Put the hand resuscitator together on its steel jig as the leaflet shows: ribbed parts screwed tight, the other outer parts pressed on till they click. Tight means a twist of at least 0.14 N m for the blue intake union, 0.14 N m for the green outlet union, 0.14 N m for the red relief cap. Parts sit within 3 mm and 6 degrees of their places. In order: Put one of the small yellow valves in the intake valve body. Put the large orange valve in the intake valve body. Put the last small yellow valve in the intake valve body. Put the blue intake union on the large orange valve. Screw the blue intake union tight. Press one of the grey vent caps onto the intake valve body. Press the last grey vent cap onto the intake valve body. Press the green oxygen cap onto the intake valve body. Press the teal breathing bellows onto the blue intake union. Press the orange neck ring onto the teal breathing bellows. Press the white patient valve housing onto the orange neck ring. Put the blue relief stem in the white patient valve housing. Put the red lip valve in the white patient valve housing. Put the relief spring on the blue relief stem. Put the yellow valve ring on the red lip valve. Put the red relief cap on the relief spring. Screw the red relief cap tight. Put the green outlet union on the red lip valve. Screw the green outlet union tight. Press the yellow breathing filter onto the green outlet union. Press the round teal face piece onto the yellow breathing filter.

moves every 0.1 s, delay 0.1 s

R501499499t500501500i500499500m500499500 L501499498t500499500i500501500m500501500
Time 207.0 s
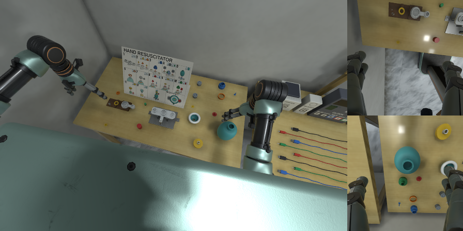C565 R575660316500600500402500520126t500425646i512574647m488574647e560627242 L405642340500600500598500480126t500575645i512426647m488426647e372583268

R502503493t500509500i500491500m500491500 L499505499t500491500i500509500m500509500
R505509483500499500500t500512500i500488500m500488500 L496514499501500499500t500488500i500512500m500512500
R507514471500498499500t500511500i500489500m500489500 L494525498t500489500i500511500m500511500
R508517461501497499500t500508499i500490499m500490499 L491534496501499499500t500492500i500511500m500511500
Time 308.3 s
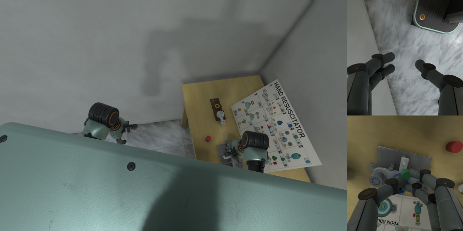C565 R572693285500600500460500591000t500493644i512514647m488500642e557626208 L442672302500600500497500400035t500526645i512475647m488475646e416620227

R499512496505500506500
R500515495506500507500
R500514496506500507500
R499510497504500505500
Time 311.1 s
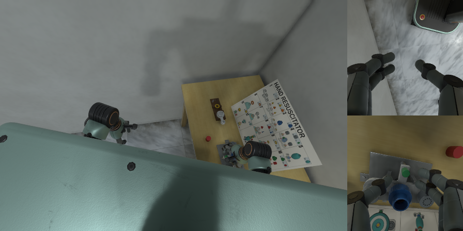C565 R571700284490599509460488591042t500469645i512529646m488527646e564624202 L442672302500600500497500400035t500526645i512475647m488475646e416620227

R533471501498500498500
R542472502498500497500
R546473502498501497500
R545472501497501497500
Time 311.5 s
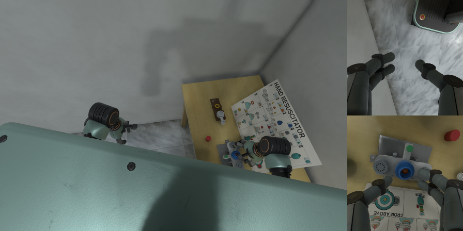C565 R584688284493599507460490591043t500469645i512530646m488529646e580621202 L442672302500600500497500400035t500526645i512475647m488475646e416620227

R541471501496501497500
R536471501496500497500
R529475501497500497500
R521480500498501497500
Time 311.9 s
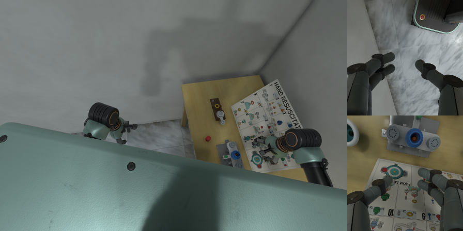C565 R602676285497600502461497592043t500469645i512530646m488529646e602611204 L442672302500600500497500400035t500526645i512475647m488475646e416620227

R511488500
R503495499499500499500
R500499499
hold
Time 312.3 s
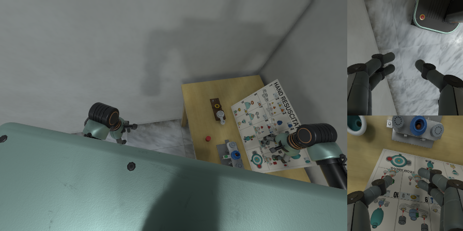C565 R607671285500600500461500592043t500469645i512530646m488529646e609606206 L442672302500600500497500400035t500526645i512475647m488475646e416620227

hold
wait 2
R499500500
hold
hold
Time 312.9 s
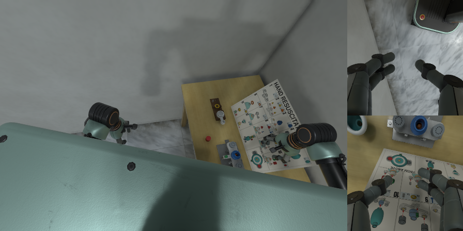C565 R608671285500600500461500592043t500469645i512530646m488529646e608607206 L442672302500600500497500400035t500526645i512475647m488475646e416620227

R499499499
hold
B497500497
B488502489
B475505478
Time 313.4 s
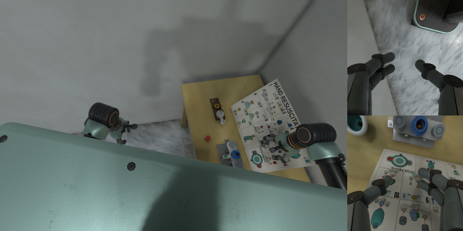C565 R607671285500600500461500592043t500469645i512530646m488529646e608607206 L442672302500600500497500400035t500526645i512475647m488475646e416620227

B461507466
R497496494501500500500 B450509456
B442511449
R499498497 B439512445
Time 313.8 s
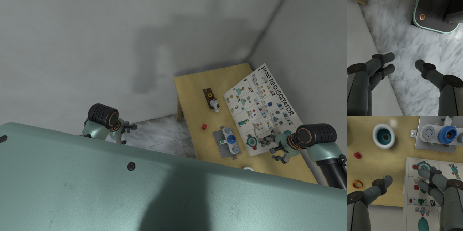C566 R607671284499600500461500592043t500469645i512530646m488529646e609606209 L442672301500600500497500400035t500526645i512475647m488475646e416620227

B437513443
B440512445
B443512448
B453509457
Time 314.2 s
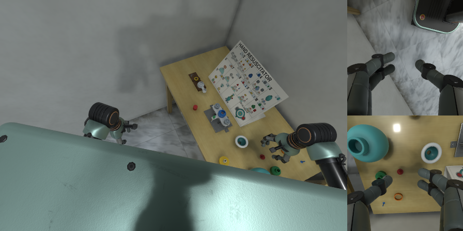C565 R607671285499600500461500592043t500469645i512530646m488529646e609607211 L442672302500600501497501400035t500526645i512475647m488475646e416620229

B462507466
B475504477
B487502488
hold
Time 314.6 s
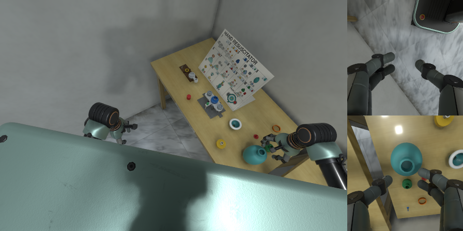C565 R608671286500600501461499592043t500469645i512530646m488529646e609607209 L442672303500600501497501400035t500526645i512475647m488475646e417620230

hold
hold
hold
hold
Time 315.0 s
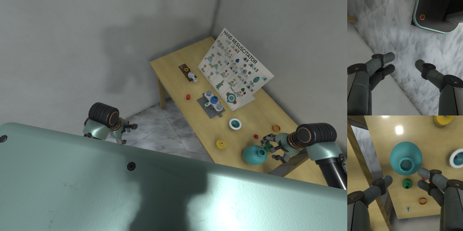C566 R607671285500600500461500592043t500469645i512530646m488529646e608607205 L442672302500600500497500400035t500526645i512475647m488475646e415620226

hold
hold
hold
R500502500
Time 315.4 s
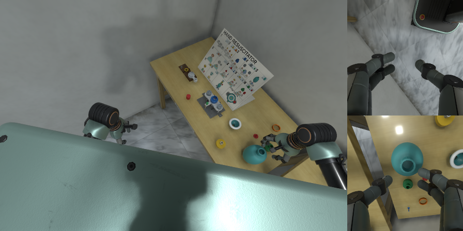C565 R607671285500600500461500592043t500469645i512530646m488529646e608607206 L442672302500600500497500400035t500526645i512475647m488475646e416620227

R499504500
R499503499
hold
hold
